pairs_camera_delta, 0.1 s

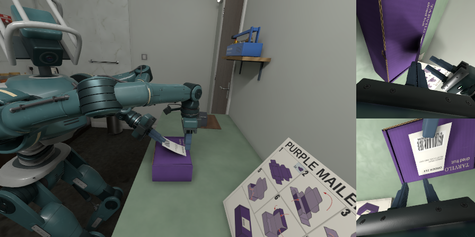R 36 101 650, -5 93 36, -5 -36 93, 36. L -67 94 692, 80 59 -4, 56 -78 -28, 0. Base. Camera 469, 5 -93 -36

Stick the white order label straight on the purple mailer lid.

R: position x=-9 y=+4 z=+31 rotation rx=+0.1 ry=+0.0 rz=+0.0 | L: position x=-5 y=+8 z=+3 rotation rx=+0.0 ry=-0.1 rz=+0.1 grip=+1 | base forward=+0 left=+0 turn_left=+0.0
